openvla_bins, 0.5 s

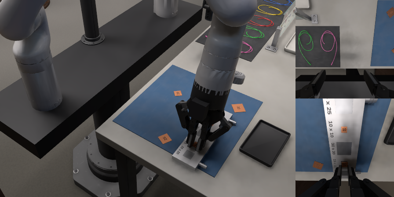R 111 92 726, -15 85 51, 82 39 -41, 14. L 203 -261 947, 0 73 68, -58 56 -59, 85. Camera 604, 0 -73 -69

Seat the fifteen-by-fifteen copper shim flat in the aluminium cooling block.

128 129 129 128 128 128 63 128 128 128 128 128 128 255
